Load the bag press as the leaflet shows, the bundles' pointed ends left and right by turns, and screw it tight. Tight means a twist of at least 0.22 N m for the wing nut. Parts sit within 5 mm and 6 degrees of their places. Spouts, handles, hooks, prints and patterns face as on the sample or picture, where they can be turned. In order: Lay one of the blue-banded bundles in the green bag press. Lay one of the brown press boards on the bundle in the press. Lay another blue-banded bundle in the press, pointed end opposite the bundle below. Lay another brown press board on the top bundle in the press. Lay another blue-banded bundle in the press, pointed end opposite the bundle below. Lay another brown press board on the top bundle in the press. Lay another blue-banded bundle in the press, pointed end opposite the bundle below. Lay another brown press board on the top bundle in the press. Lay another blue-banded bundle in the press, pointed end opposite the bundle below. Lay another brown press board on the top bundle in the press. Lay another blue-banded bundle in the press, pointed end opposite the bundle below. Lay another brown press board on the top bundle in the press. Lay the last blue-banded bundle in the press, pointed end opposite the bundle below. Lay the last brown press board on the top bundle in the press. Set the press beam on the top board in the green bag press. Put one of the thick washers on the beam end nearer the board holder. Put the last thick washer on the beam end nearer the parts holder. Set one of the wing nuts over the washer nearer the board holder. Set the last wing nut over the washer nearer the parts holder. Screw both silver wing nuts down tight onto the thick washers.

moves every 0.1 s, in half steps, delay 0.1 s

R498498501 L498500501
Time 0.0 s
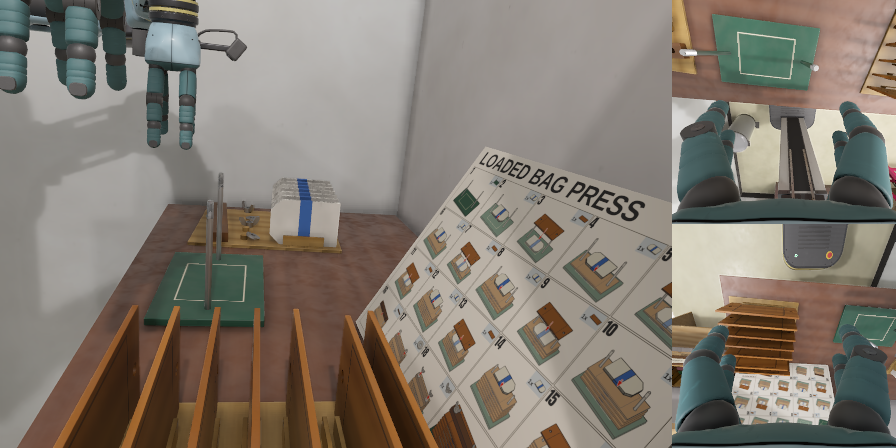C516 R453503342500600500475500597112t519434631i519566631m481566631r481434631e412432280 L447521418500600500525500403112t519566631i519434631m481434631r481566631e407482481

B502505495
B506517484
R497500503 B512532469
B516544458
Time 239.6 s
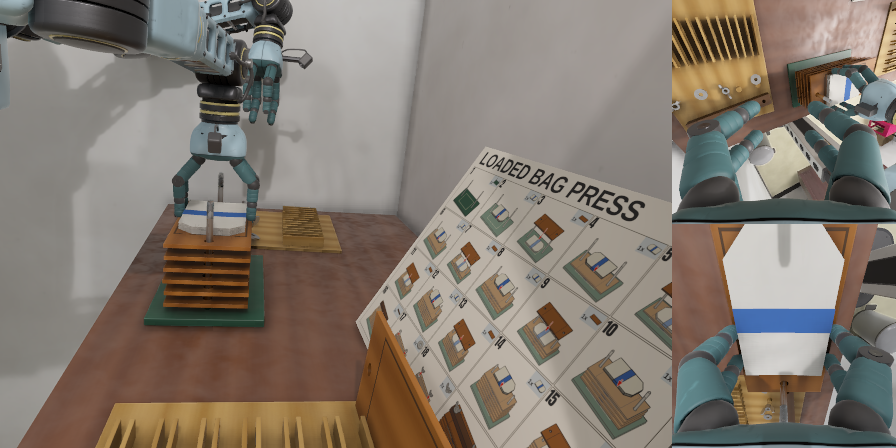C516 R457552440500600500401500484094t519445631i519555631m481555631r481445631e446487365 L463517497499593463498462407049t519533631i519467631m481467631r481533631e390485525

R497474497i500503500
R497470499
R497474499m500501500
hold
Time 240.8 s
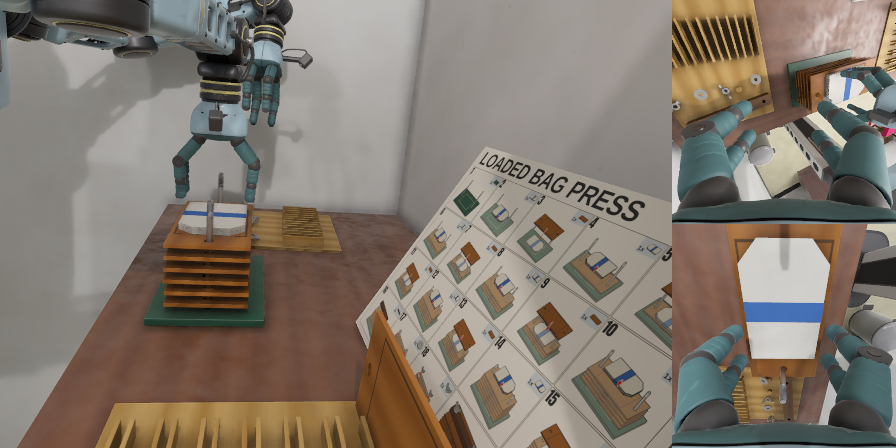C516 R457542439500600500401500483080t519452631i519549631m481548631r481452631e446482363 L463517497499593462498462407089t519554632i519448632m481449632r481552632e390485525

R531434444t500511500i500488500m500489500r500512500e513466454 Lm500480496
R546458419t500511500i500488500m500489500r500512500e516474430 Lm500490497
R562482397500502500500t500511500i500488500m500489500r500512500
R572492381t500512500i500488500m500488500r500512500
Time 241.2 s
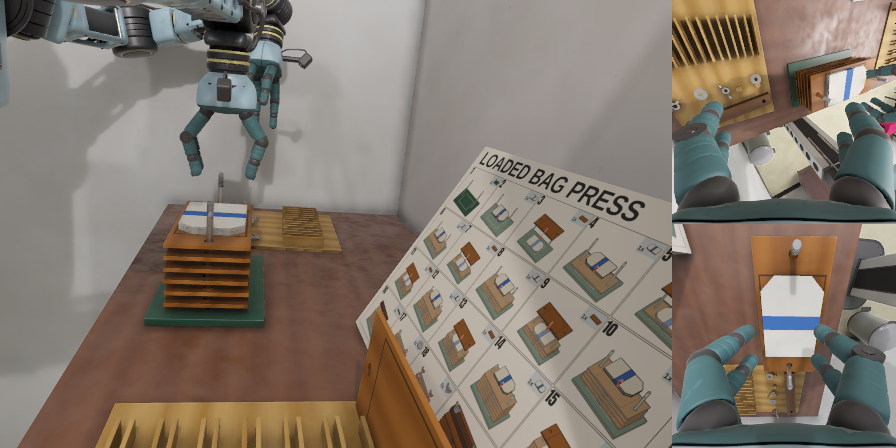C516 R464533429500600500401500483055t519465632i519536631m481537631r481464631e449477353 L463517497499593462498462407112t519571628i519429628m481429628r481571628e390485525

R576498374t500512500i500488500m500488500r500512500
R577500371t500506500i500490500m500488500r500507500
R575500372t500505500i500495500m500494500r500505500
R575500370t500503499m500498499e492496414
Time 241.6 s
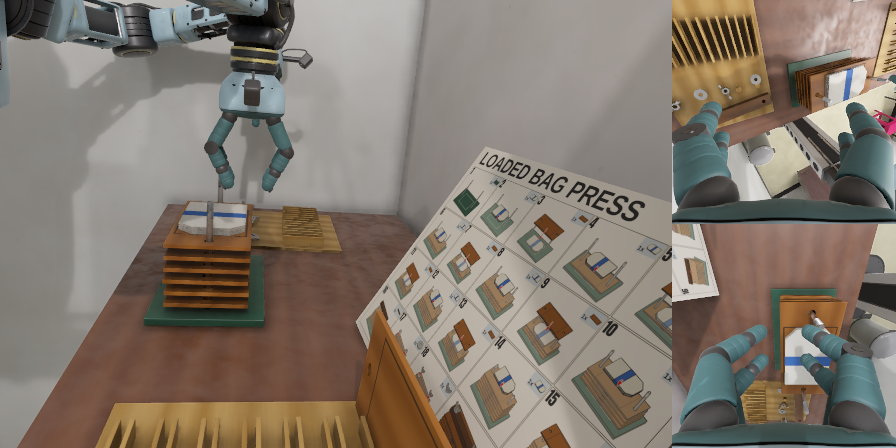C516 R477533409500600501401500484033t519475632i519524631m481524632r481475631e449478336 L463517497499593462498462407112t519571628i519428628m481428628r481572628e390485525

R577500369t500507498i500494498m500494498r500508498
R579500369t500501500i500499500m500499500r500501500
R577504371t500503500i500494499m500494499r500505499
R577510371t500498501i500501501m500500501r500499501
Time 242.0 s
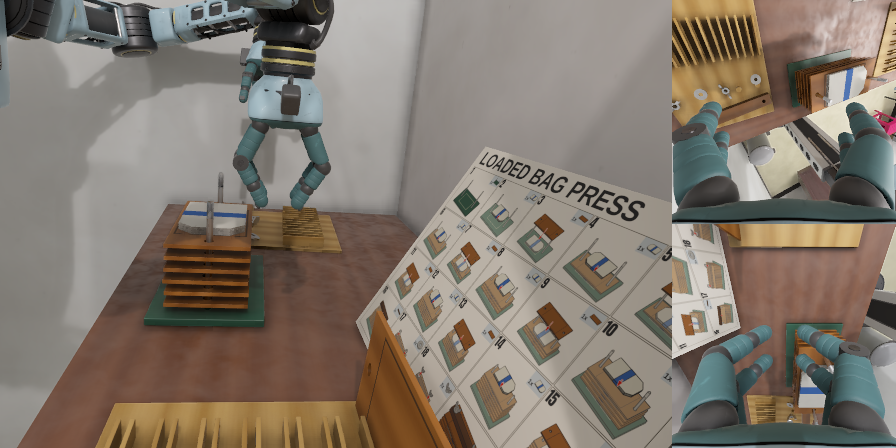C516 R489534388500600501401500484026t519479631i519522631m481522631r481479631e447478323 L463517497499593462498462407112t519571628i519428628m481428628r481572628e390485525

R577516371
R577524369
R575528370i500501500m500501500e486512469
R575530372e492510480
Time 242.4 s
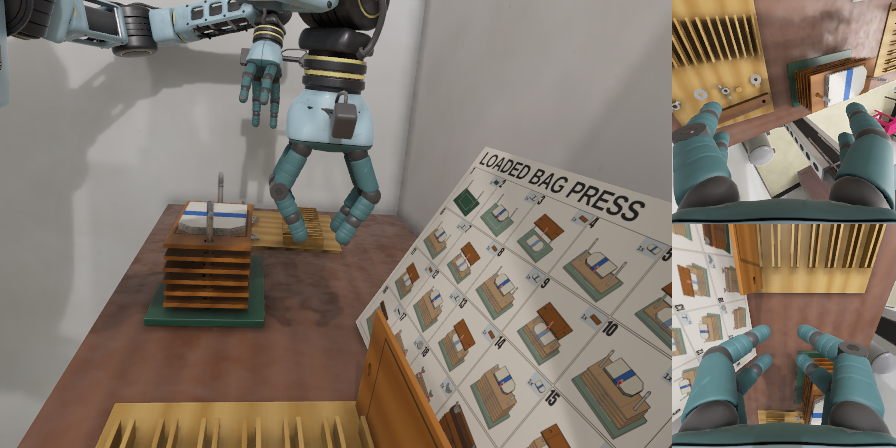C516 R502537367499600501401499484028t519478631i519522631m481521631r481478631e445481316 L463517497499593462498462407112t519571628i519428628m481428628r481572628e390485525

R573530377e498508492
R569532384499502496500
R556532405
R543530428
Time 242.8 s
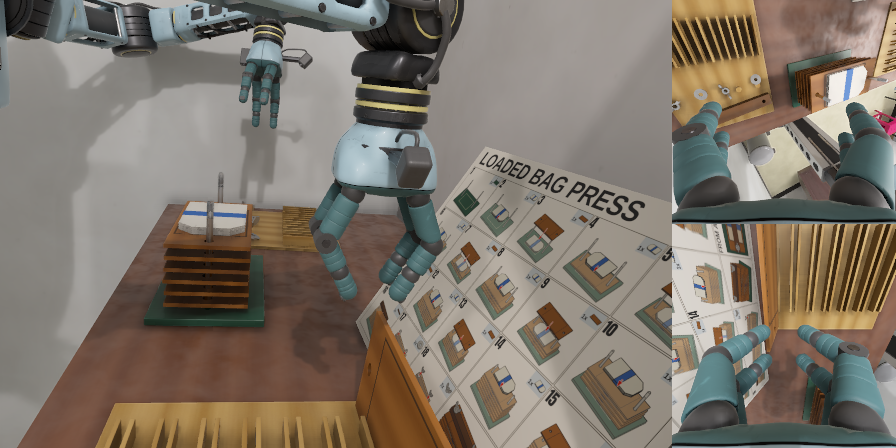C516 R514542348500600501401500484028t519478631i519522631m481522631r481478631e444482315 L463517497499593463498463407112t519571628i519428628m481428628r481572628e390485525

R524524457499500498500
R510518478
R502510493
hold
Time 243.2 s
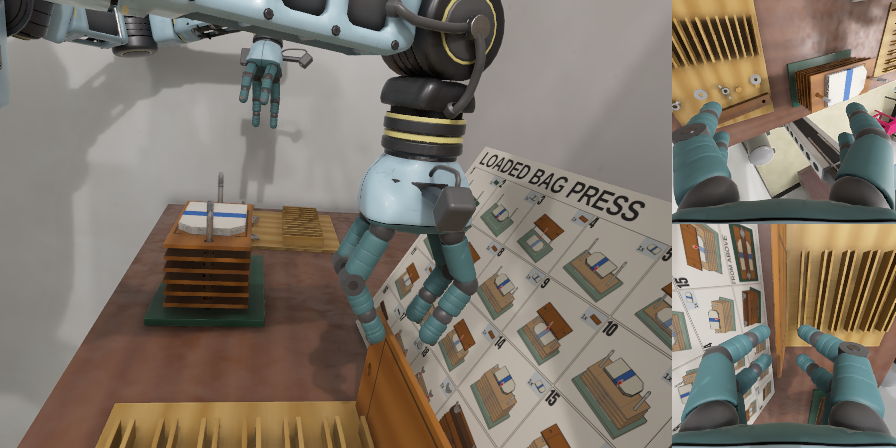C516 R517546343500600500401500484028t519478631i519522631m481522631r481478631e445484316 L463517497499593463498463407112t519571628i519428628m481428628r481572628e390485525

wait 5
R496498499
hold
hold
R497498499
hold
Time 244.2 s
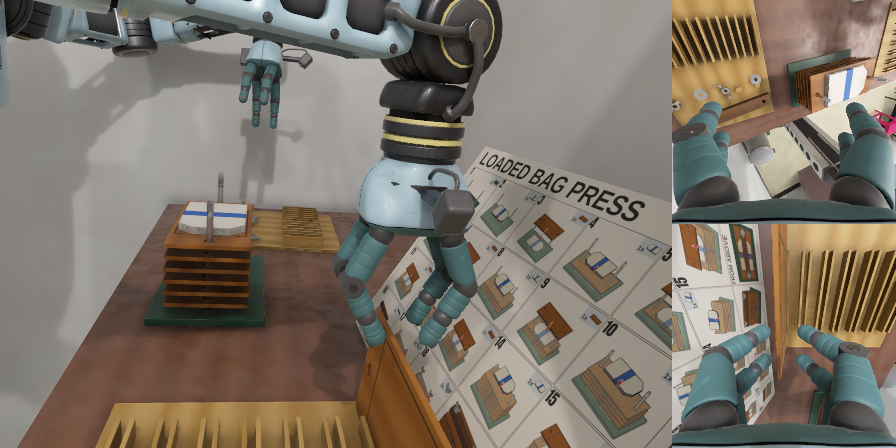C516 R517546343500600500401500484028t519478631i519522631m481522631r481478631e445484316 L463517497499593463498463407112t519571628i519428628m481428628r481572628e390485525

hold
L497498490501508497500t500494503i500505503m500506503r500494503
L496498480505520496500t500497501i500504502m500505502r500495502
L494498460508532493500t500486505i500522507m500523507r500477507
L494498441510540493500t500497502i500504502m500504502r500496502
L493498425512546490500t500496501i500505501m500504501r500496501
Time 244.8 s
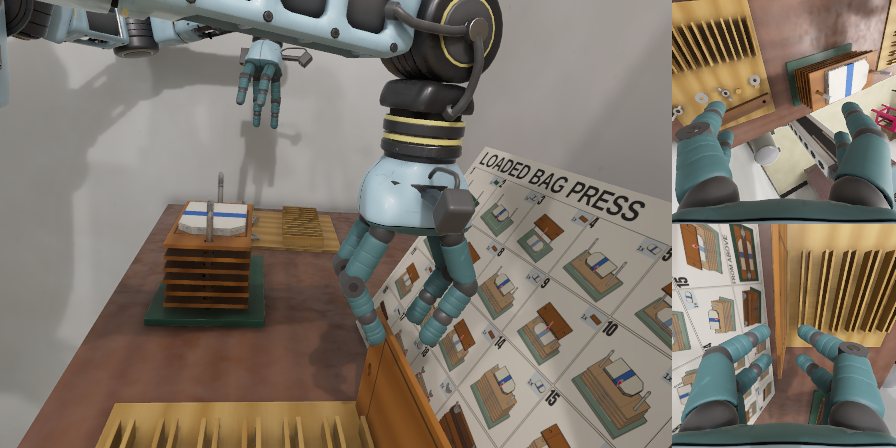C516 R517546343500600500401500484028t519478631i519522631m481522631r481478631e445484316 L463517494497594465486465407109t519563631i519438632m481439632r481561632e392486525

L492498414510548491500t500490502i500514502m500513502r500486502
L490498409510548491500t500499499i500500499m500499499r500501499
L490498407510548491500t500491502i500515503m500515503r500485503
L490498407512550490500t500505498i500493497m500493497r500508497
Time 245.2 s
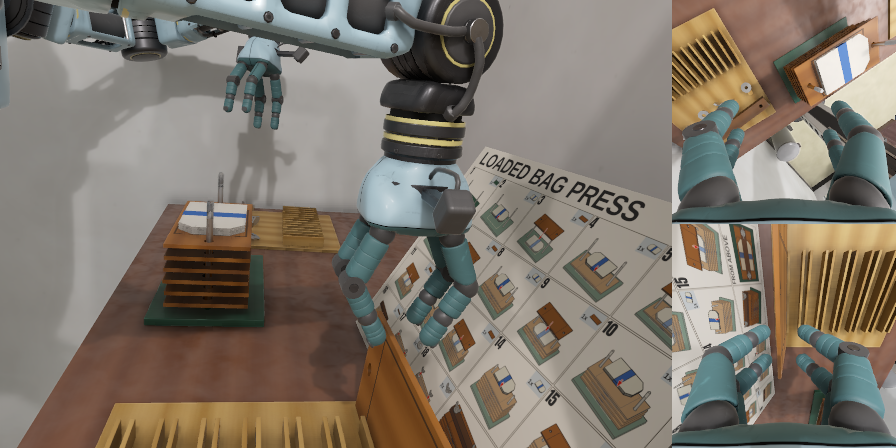C516 R517546343500600500401500484028t519478631i519522631m481522631r481478631e445484316 L462517480494596472461472412097t519558632i519445633m481445633r481555633e398487522

L490498407512550490500i500493498
L490500407510550491500
L488504407510548491500
L488516407510548491500
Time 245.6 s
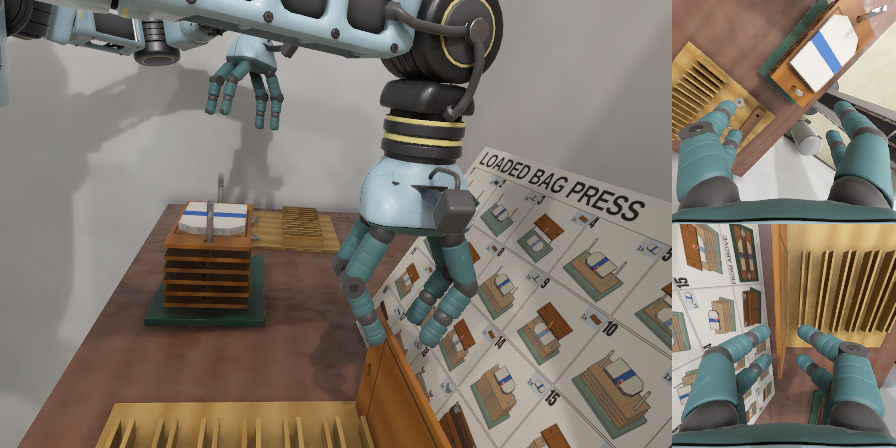C516 R517546343500600500401500484028t519478631i519522631m481522631r481478631e445484316 L461517465492598481436480425106t519561631i519440631m481440631r481560631e407488518

L490528407509548489500m500499500r500501500
L490542409509548489500
L490552409510548491500
L489558411512548490500
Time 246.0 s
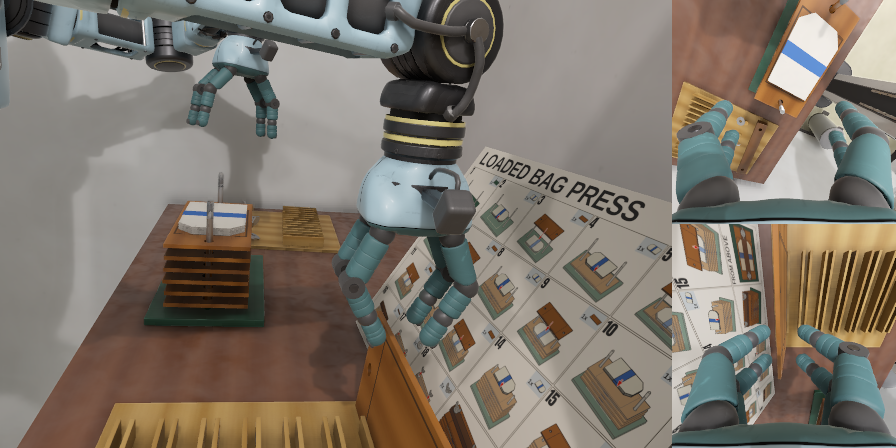C516 R517546343500600500401500484028t519478631i519522631m481522631r481478631e445484316 L459522451494599489418489444107t519562631i519438631m481439631r481562631e416491511

L488560416512550490500
L489560430509550489500
L492560448510548491500
L492560469508538491500
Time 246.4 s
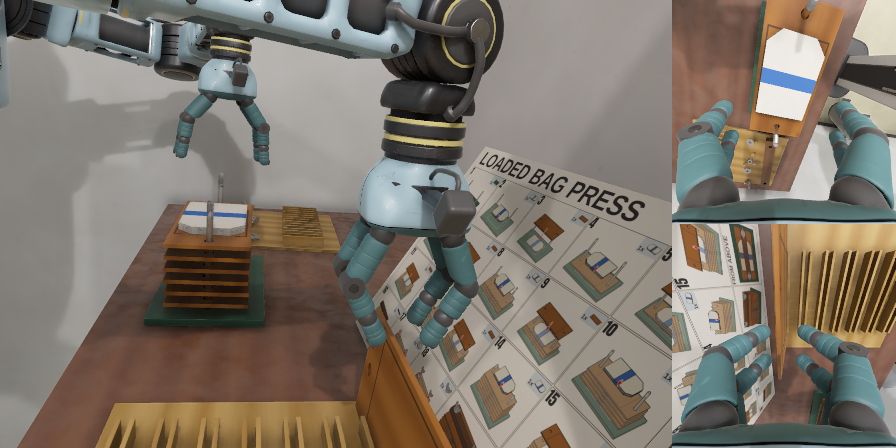C516 R517546343500600500401500484028t519478631i519522631m481522631r481478631e445484316 L458532438497600496405496469107t519562631i519438631m481439631r481562631e422495503

L495556485505528494500
L496546495
L497534499
L498520501
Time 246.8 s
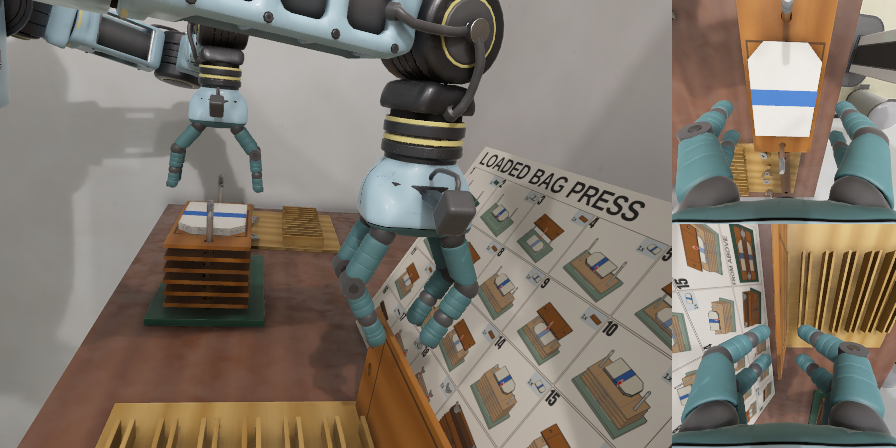C516 R517546343500600500401500484028t519478631i519522631m481522631r481478631e445484316 L458541435500600500401499483107t519562631i519438631m481439631r481562631e423498502

hold
hold
hold
hold
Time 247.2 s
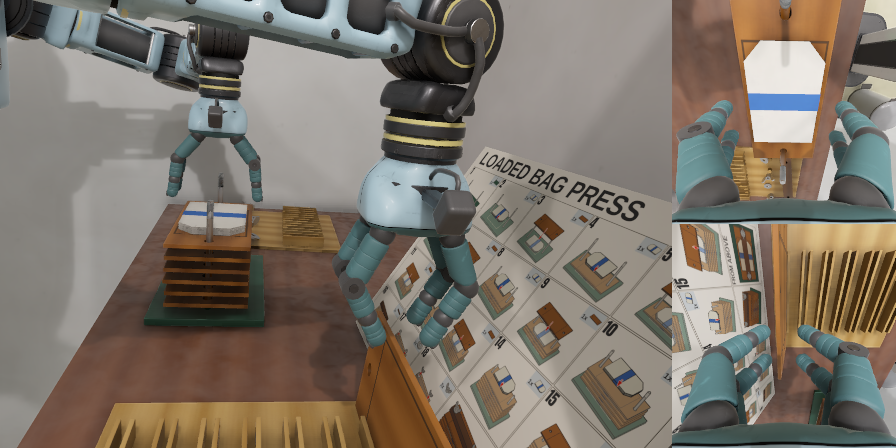C516 R517546343500600500401500484028t519478631i519522631m481522631r481478631e445484316 L458543435500600499401500484107t519562631i519438631m481439631r481562631e422499502

hold
hold
L497500503
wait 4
R498502501t500505500i500495500m500495500r500505500 L499508503
R501506502 L499518504502502499500
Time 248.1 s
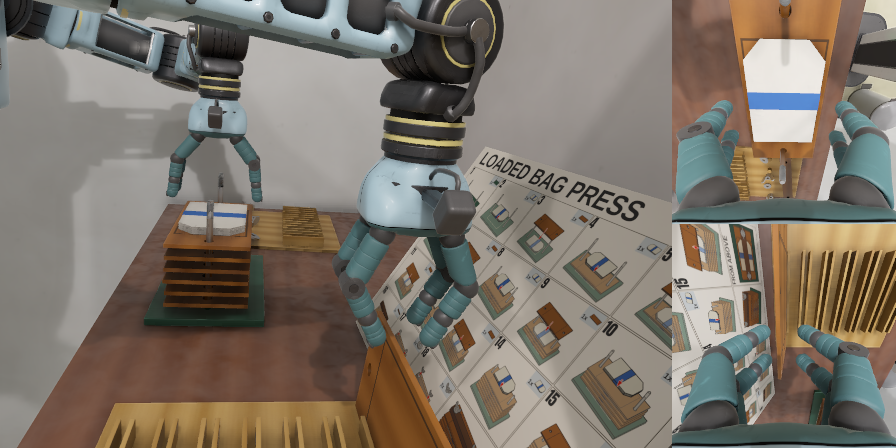C516 R517546343500600500401500484028t519478631i519522631m481522631r481478631e445484316 L458543435500600499401500484107t519562631i519438631m481439631r481562631e422499503

R505512503i500495500 L497532505
R508516504t500507497i500489496m500489496r500512496 L497540505
R508518504t500501500i500499500m500499500r500501500 L499540503
R505520503 L498534501
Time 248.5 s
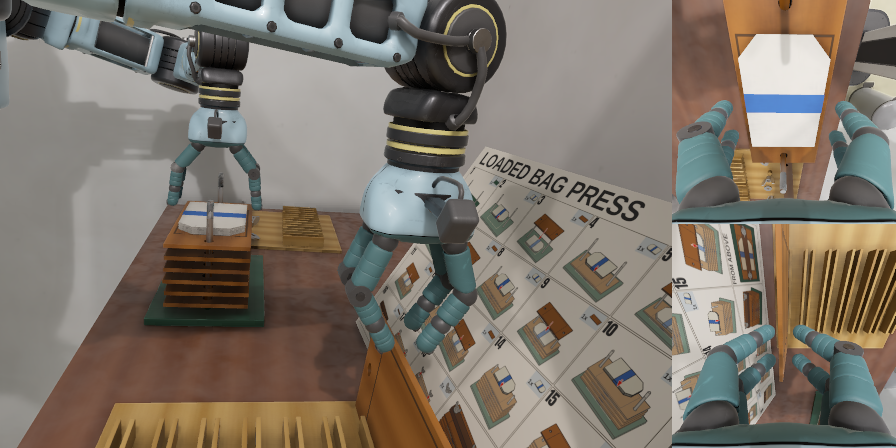C516 R518548343500600500401500484013t519485630i519514630m481514630r481486630e446486318 L458548436500600500401500484107t519562631i519438631m481439631r481562631e421501503

R501528502 L498522501
R498536501
R496536499r500499500
R496530499
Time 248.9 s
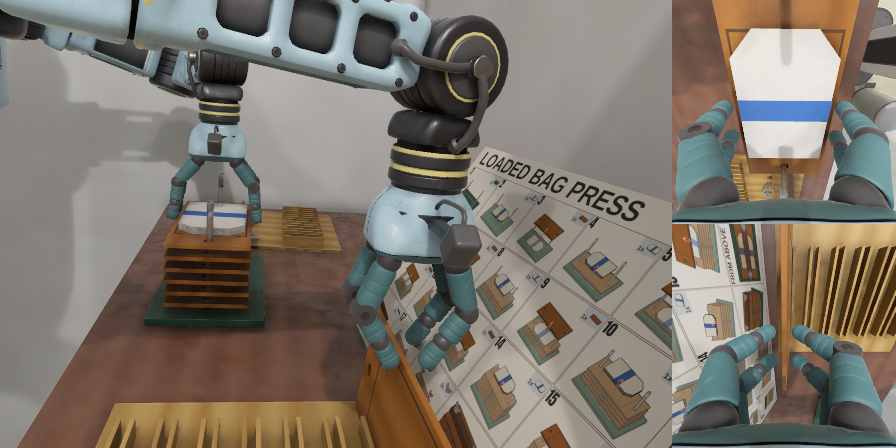C516 R519553344500600500401500484016t519484631i519516631m481516631r481484631e446488320 L458552436500600500401500485107t519562631i519438631m481439631r481562631e421502503

R494520500
R496508501500500500500
R496502501
hold
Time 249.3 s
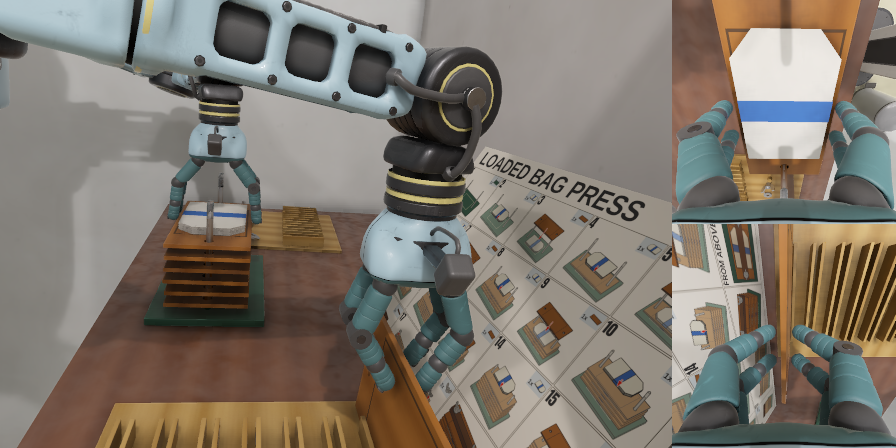C516 R519556343500600500401500484017t519484631i519516631m481516631r481483631e446489320 L458552436500600500401500485107t519562631i519438631m481439631r481562631e421502503

hold
Lt500494500i500506500m500506500r500494500
Lt500488500i500512500m500512500r500488500
Lt500488500m500512500r500488500
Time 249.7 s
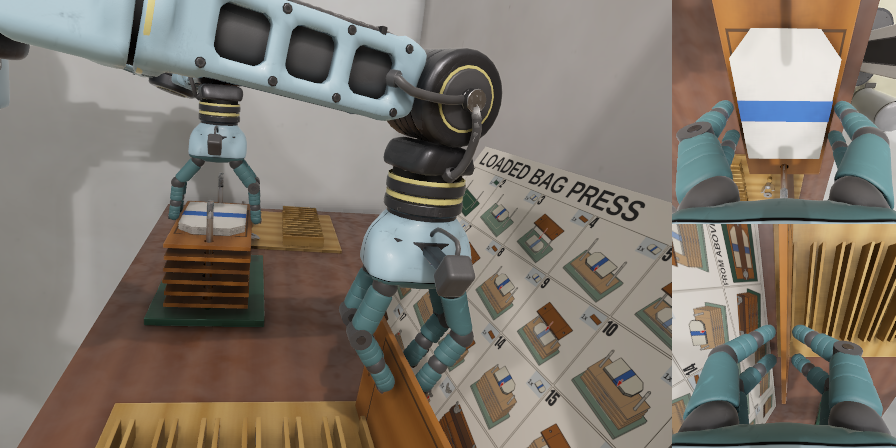C516 R519556344500600500401500484017t519484631i519516631m481516631r481483631e446489320 L458552436500600500401500485098t519556631i519443631m481443631r481557631e421502503

Lt500498500i500501500m500501500r500498500
Lt500497501i500505501m500506501r500495501
Lt500496501i500507502m500508502r500494502
Lt500494501i500509501m500509501r500491501
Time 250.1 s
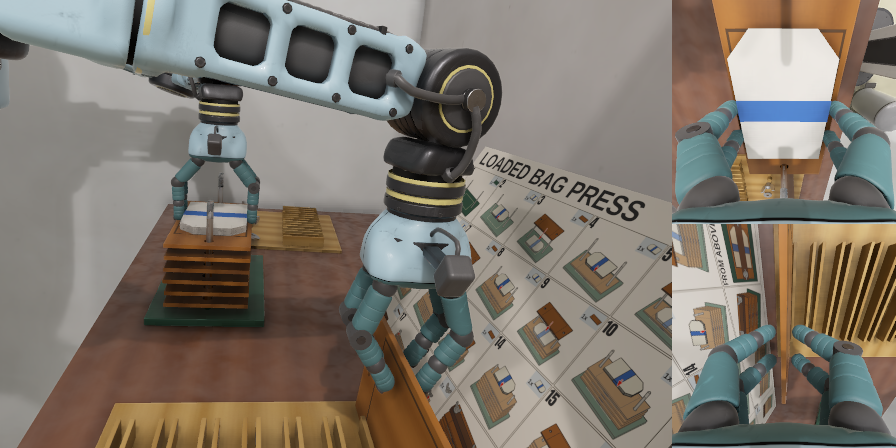C516 R519556344500600500401500484017t519484631i519516631m481516631r481483631e446489320 L458552436500600500401500485090t519552631i519447632m481447631r481553631e421502503

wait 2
L496500501
hold
L497500503
L497500505
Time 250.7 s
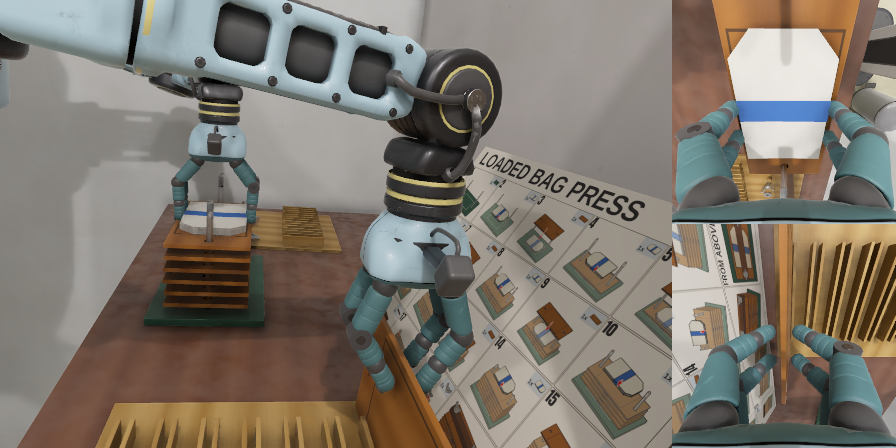C516 R519556344500600500401500484017t519484631i519516631m481516631r481483631e446489320 L458552436500600500401500485089t519552631i519447631m481447631r481552631e421502503

L497500505
L497500505
L497500503500498500500
hold
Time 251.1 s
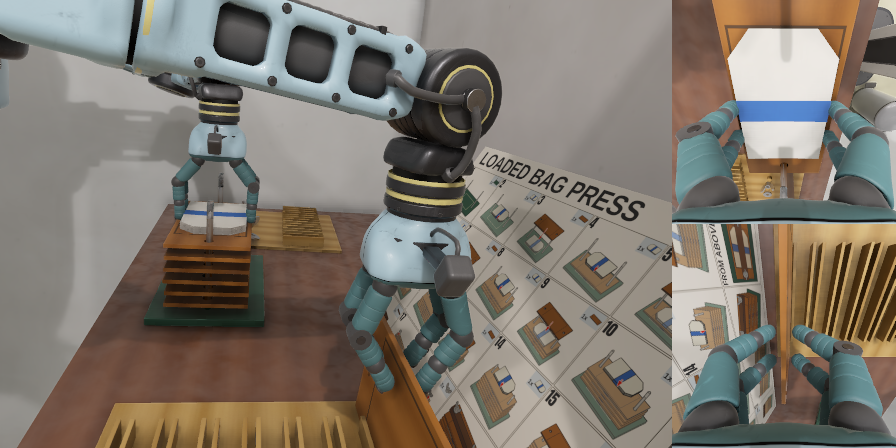C516 R519556344500600500401500484017t519484631i519516631m481516631r481483631e446489320 L458552437500600500401500485089t519552631i519447631m481447631r481552631e420502503

hold
hold
R496500501t500505500i500495500m500495500r500505500 Lt500496500i500505501m500506501r500495501
L498498501t500499500i500502500m500502500r500498500
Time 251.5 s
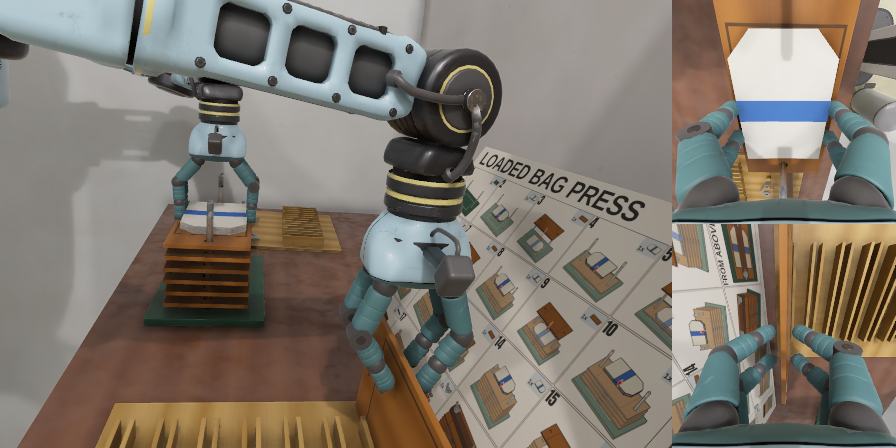C516 R519556344500600500401500484015t519484631i519516631m481516631r481484631e446489320 L458552437500600500401500484089t519552631i519447631m481447631r481552631e420502503

Rt500506500r500505500 Lt500501500i500499500m500499500r500501500
Rt500506500i500495500m500495500r500505500 L498494501t500503500i500497500m500497500r500503500
Rt500506500i500495500m500495500r500505500 L498480501t500505500i500495500m500495500r500505500
Rt500506500i500495500r500505500 L498458501t500517497i500483497m500483497r500517497
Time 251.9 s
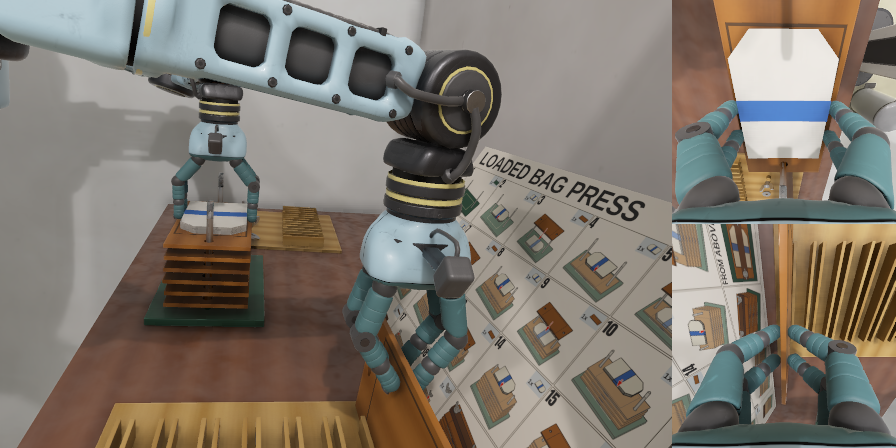C516 R519556344500600500401500484003t519491632i519511631m481510631r481490631e446490320 L458551437500600500401500484095t519555631i519444631m481444631r481555631e420501503

Rt500500499i500501500m500501500r500505500 L498422501t500517497m500484497r500517497
R497498499t500507496i500490496m500490496r500509496 L498392501
R497488499t500519489i500472483m500472483r500526484 L498374501e520432498
R497472499t500529481i500459468m500459468r500538469 L497378499500498500500r500502499e517418501
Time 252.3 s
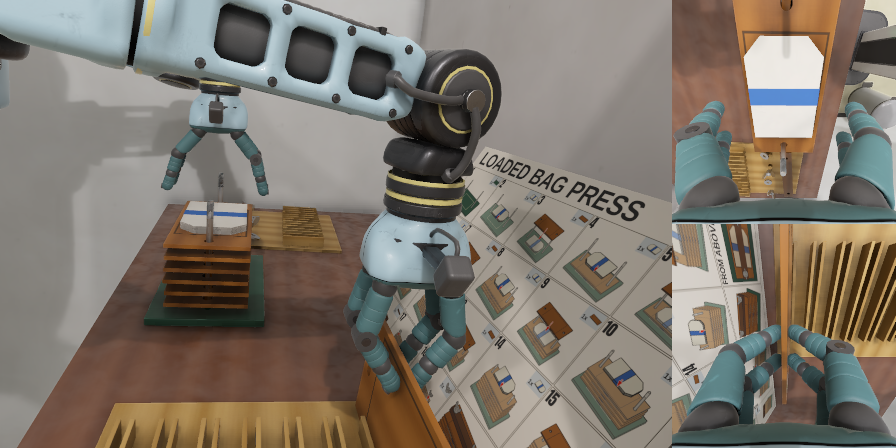C516 R519556344500600500401500484000t519493631i519510631m481509631r481493631e446489321 L458536437500600500401500484112t519572628i519429629m481429628r481571628e422495504

R500436500t500530478i500457463m500457463r500540464 L501404496497488503500i500499499e516418497
R501402502t500529479i500458464m500458464r500539465e503456503 L503436495495480504500e511444496
R502376506e504444507 L506464492494472506500e508470493
R499362511 L510480491492468507500
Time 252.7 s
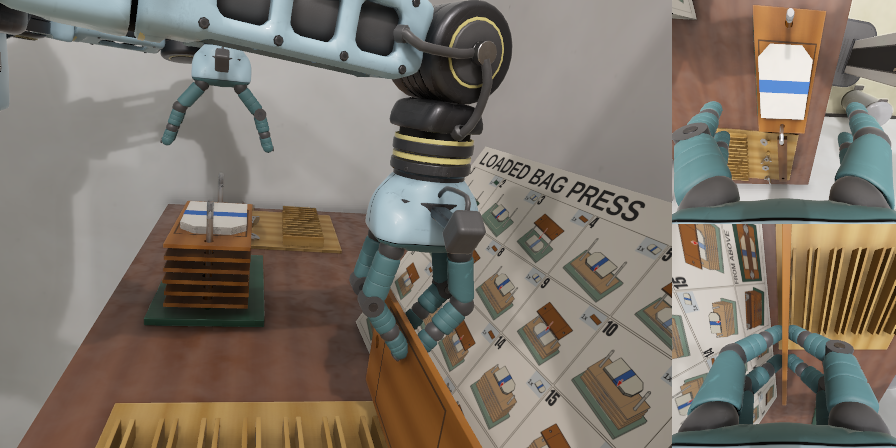C516 R519543344500600500401500484000t519494630i519509631m481508631r481494630e446484319 L458524436499600498403498475112t519572628i519429628m481429628r481572628e424485503

R493360523r500539466 L509490489492466507500
R487362531501502502500 L509492489492466507500
R481378541505512509500 L509492489492466507500
R477398547511522515500 L509492489492466507500
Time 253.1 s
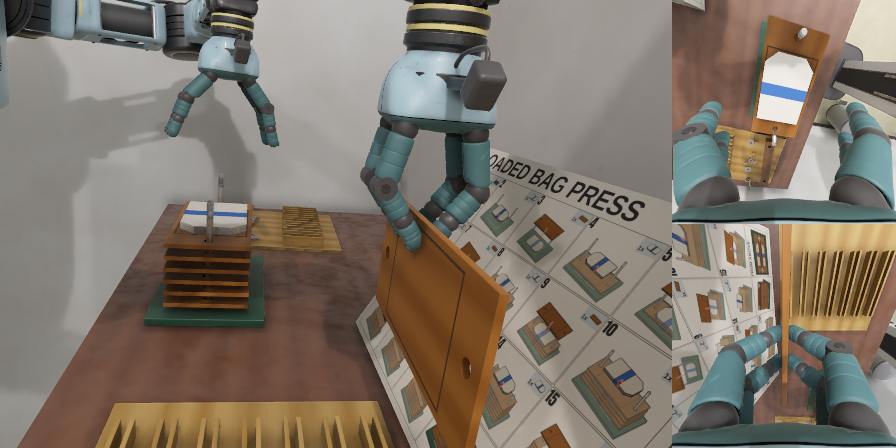C516 R518522348499600501401500486000t519494630i519509631m481508631r481494630e446474322 L460522434495600493410493458112t519572628i519429628m481429628r481572628e425484502

R474434550517530520500 L511494488494466506500
R472466551520534523500 L511494488494466506500
R470488551522538524500 L511494488494466506500
R469496549523540526500t500528481 L508492487491466505500
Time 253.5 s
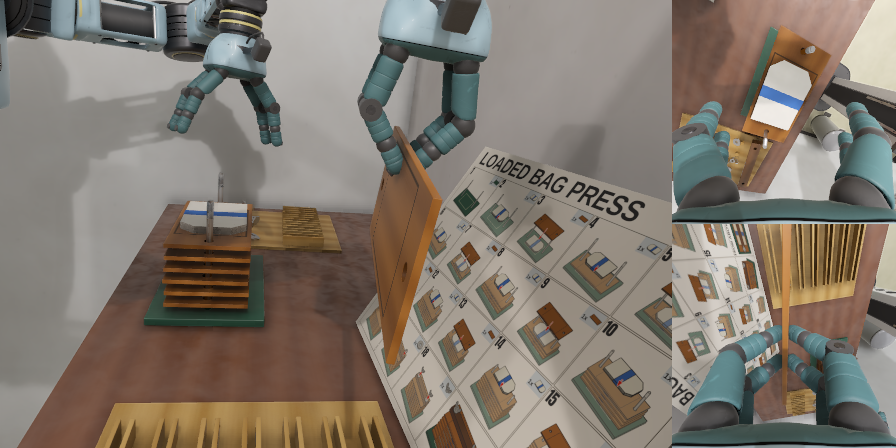C516 R515513357489599512401488503000t519494630i519509631m481508631r481494630e448472328 L462521432493599488420487441112t519572628i519429628m481429628r481572628e426485501

R467498550523540526500 L508492487491466505500
R467500550523540526500 L509492489491466505500
R467500550523540526500 L509492489492466507500
R467500550523540526500e501518489 L511492488492466507500
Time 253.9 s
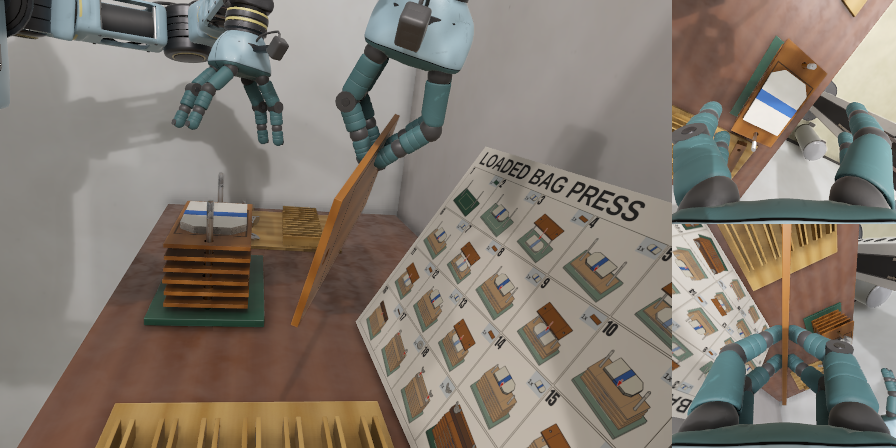C516 R510513365480594528407473523000t519494630i519509631m481508631r481494630e448475329 L464520430493598482433482428112t519572628i519429628m481429628r481572628e426485501

R467500550523538526500e499516484 L510494486492466507500
R467500550525538526500 L508494487494466506500
R467500550525540526500 L508494487494466506500
R467500550525540526500 L509492489492466507500
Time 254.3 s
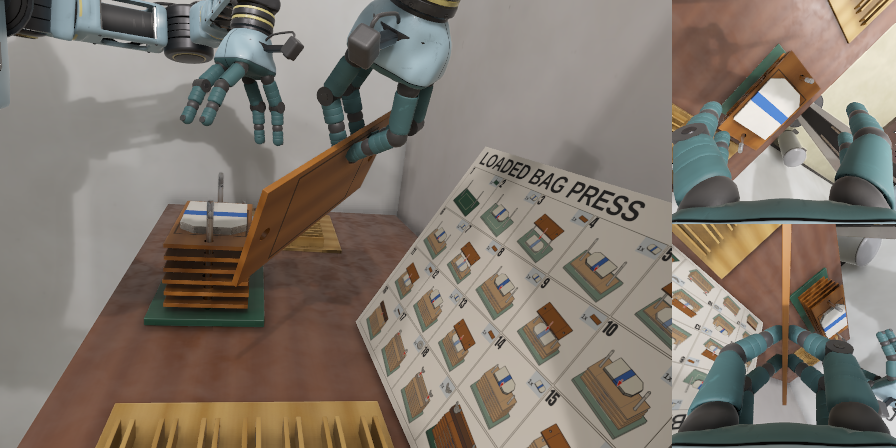C516 R505513374475586545418456538000t519494630i519509631m481508631r481494630e447478324 L466519428493597476449476417112t519572628i519429628m481429628r481572628e426485501

R467500550523540526500 L509492489492466507500
R467498550523540526500 L509492489491466505500
R467500550523540526500 L509492489491466505500
R467500550525540526500i500458463 L509492489492466507500
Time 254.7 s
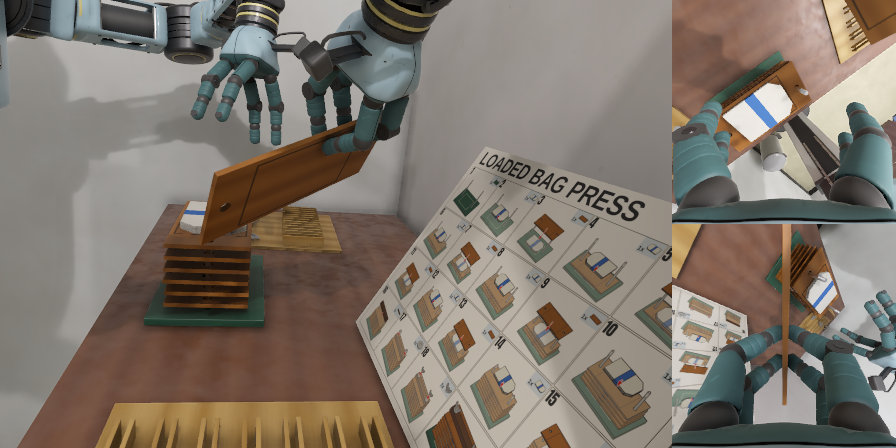C516 R501513382475575561436440548000t519494630i519509631m481508631r481494630e445483317 L468518426494595471467471410112t519572628i519429628m481429628r481572628e426486501

R467500550525540526500 L508492487492466507500
R467502550525540526500e479534460 L508492487494466506500
R467508550525540526500e477534461 L508494487494468506500
R467518550525540526500e475534462 L507494489494468506500
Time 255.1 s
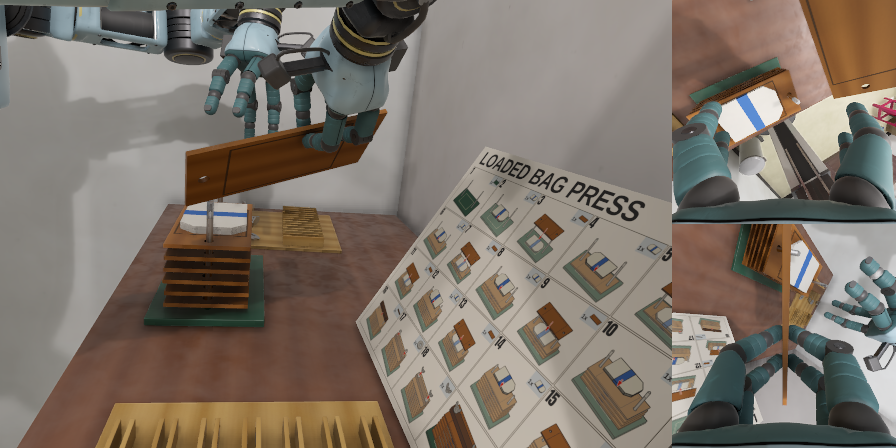C516 R496514391481563575457426551000t519494630i519509631m481508631r481494630e442489310 L470517424497594466485466407112t519572628i519429628m481429628r481572628e426486501

R465532551525538526500 L504496492493474504500
R467544550525538526500 L503498495494482502500
R467552550525540526500t500527482 L500510494496490501500
R470552545525540526500 L498526488
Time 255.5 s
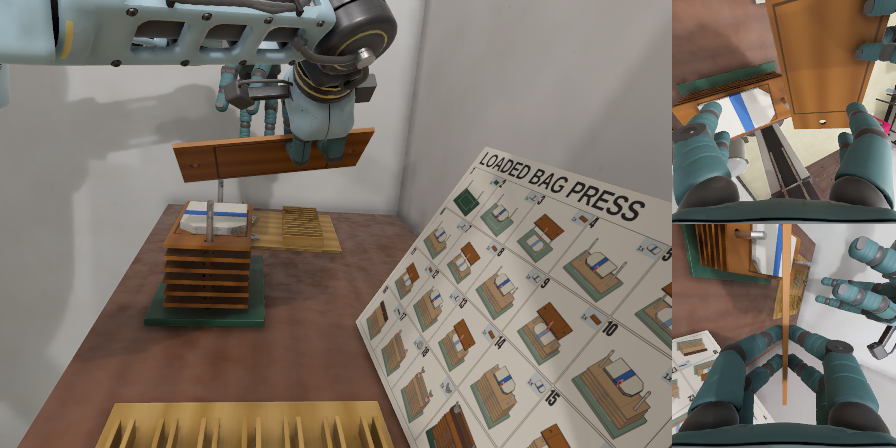C516 R492519400490550586479415547000t519494630i519509631m481508631r481494630e437496304 L471517422499593463497463407112t519572628i519429628m481429628r481572628e426486501

R475544535522538523500 L496548480
R481532525519532521500 L496562474
R488520514513522515500 L497560476
L496548480
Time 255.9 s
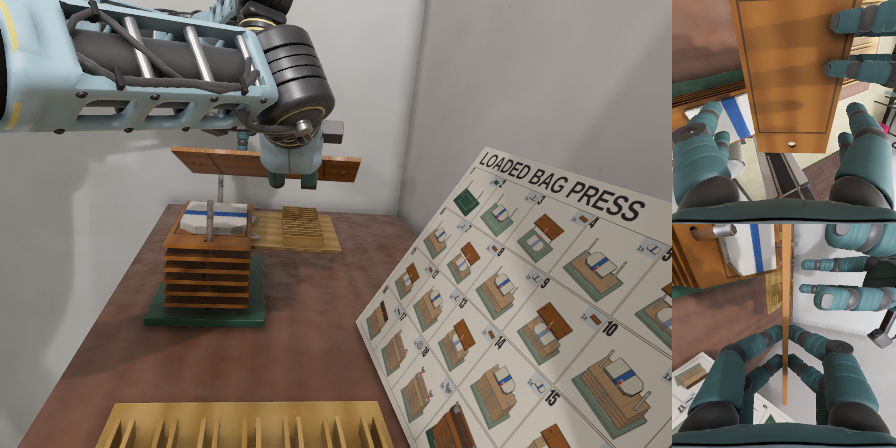C516 R489525405501540592498408540000t519494630i519509631m481508631r481494630e433501301 L471525419499593463498462407112t519572628i519429628m481429628r481572628e427490499

L496528489
R496500501502502499500
R496498501
L498500501
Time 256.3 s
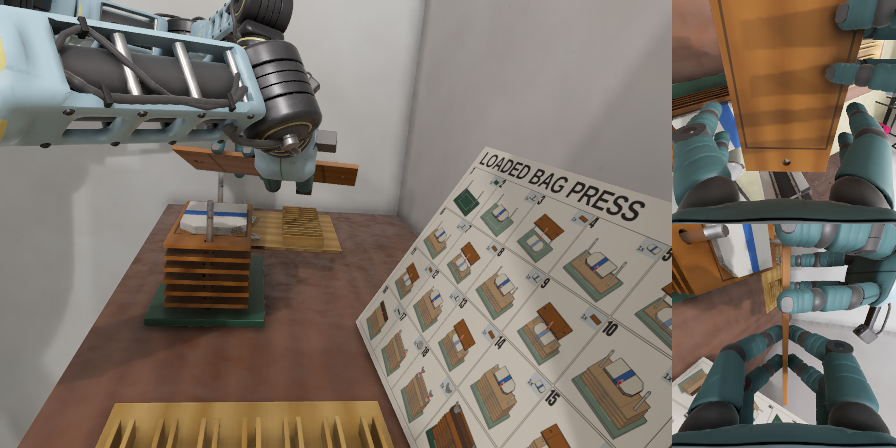C516 R489526405503539592500408539000t519494630i519509631m481508631r481494630e432502300 L471529417499593462498462407112t519572628i519429628m481429628r481572628e427491499

hold
hold
L497498499t500486503i500510503m500512503r500488503
L496498495498500501500
Lt500489502
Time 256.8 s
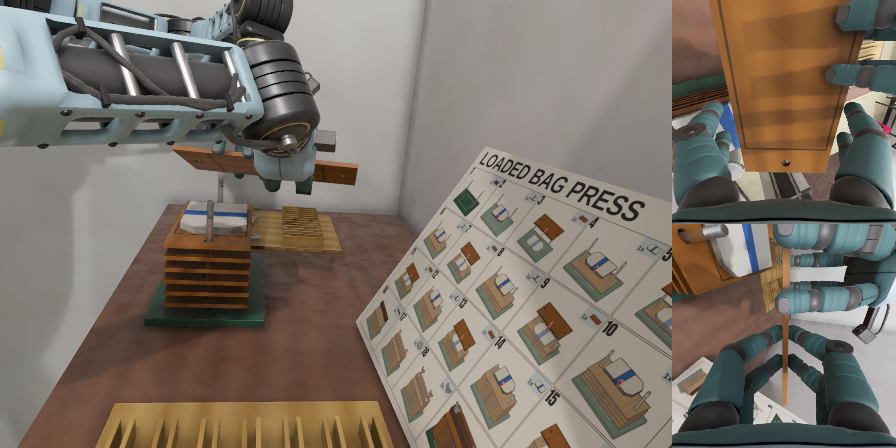C516 R489526405503538592500408538000t519494630i519509631m481508631r481494630e432502300 L471529417499593462498462407112t519564630i519434630m481436630r481565630e427491499

L497498497t500500501i500509502m500507501r500492501
Lt500495502i500508503m500508503r500494502
Rt499527483i500457462m500458463r500539465 L498498501t500488503i500515504m500517504r500486504
Lt500482503i500522504m500524504r500477504
Lt500482503i500524504m500525504r500476504
R498500501t500515493i500474485m500475485r500523486 Lm500526504
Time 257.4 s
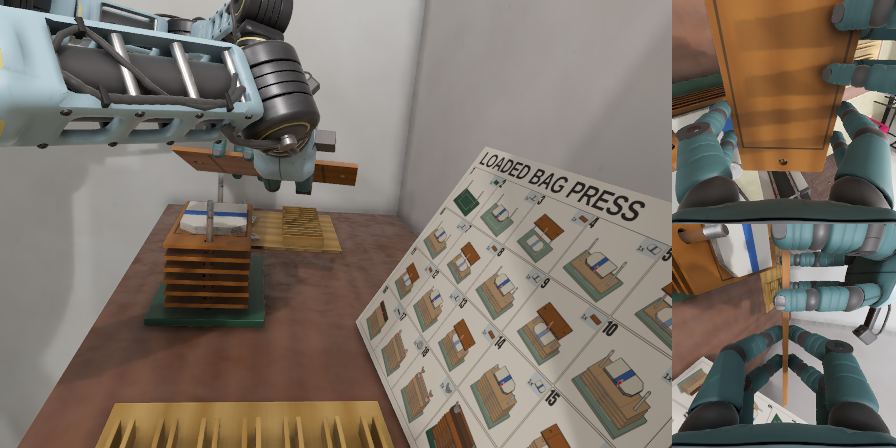C516 R489526405503539592500408539000t518494630i519509631m481509631r481494630e432502300 L471529417499592462498462408107t519561631i519438631m481438631r481560631e427492499

Rt501500500i500501500m500501500r500500501 Lm500525504
Rt500498500i500502500m500502500r500498500
R497500499t500496500i500504500m500504500r500496500
Rt500489499i500509499m500509499r500489499
Rt500486500i500512500m500511500r500486500
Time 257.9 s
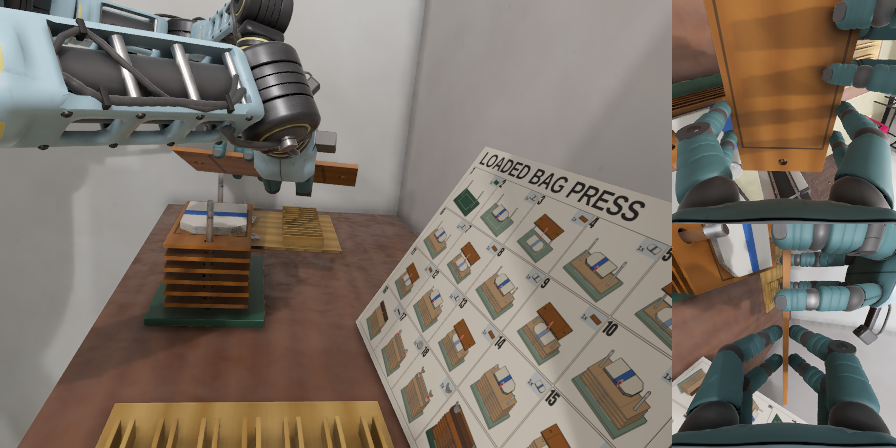C516 R489526405503538592500408538008t519489630i519514631m481513631r481489631e432502300 L471529417499592462498462408107t519561631i519438631m481438631r481560631e427492499

R497498497t500490500i500508500m500508500r500490500
R496494489i500503500m500504500
R495486472498500501500
R495478449e483480472 L495498504502502499500
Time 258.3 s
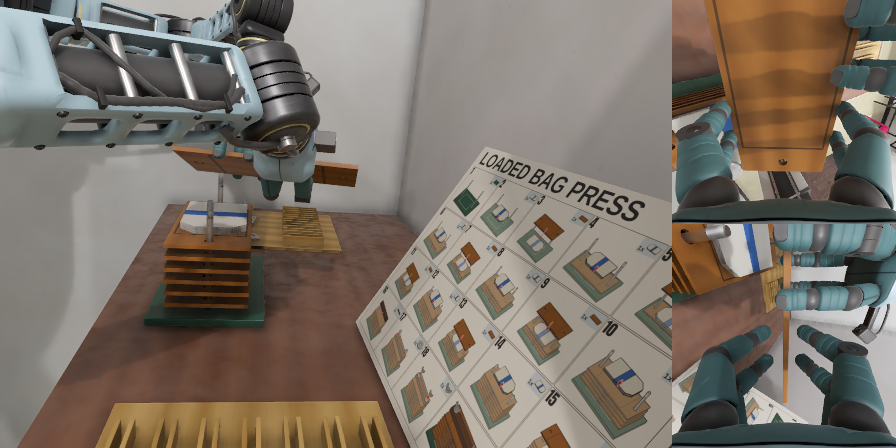C516 R489525403503539592500408539026t519479631i519521631m481521631r481479631e431502299 L471529417498592462498462408107t519561631i519438631m481438631r481560631e427492499

R493476429489500499500 L492498509503510497500
R486482421477500501500 L488498516506524494500
R481490414463498501500 L484498524508536491500
R477496407454498502500 L482498531510544491500
